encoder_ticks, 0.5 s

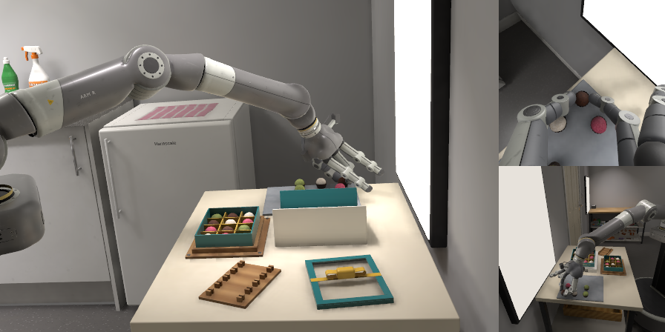R joints -18 72 -22 44 18 40 63, 947 147 37, 53 7 -85, 23 -97 6, 22, tips 0 -23 176, 30 123 159, 0 22 179, -30 124 157. Torso joints 685. Base. Camera 167 -1112 515, 36 89 -28, 91 -40 -9
1844,2871,1797,2548,2255,2508,2762,22,0,-23,176,30,123,159,0,22,179,-30,124,157,685,0,0,2048

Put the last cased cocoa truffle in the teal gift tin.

1840,2839,1789,2554,2242,2541,2756,7,0,-18,174,30,114,166,0,15,176,-30,111,167,685,0,0,2048
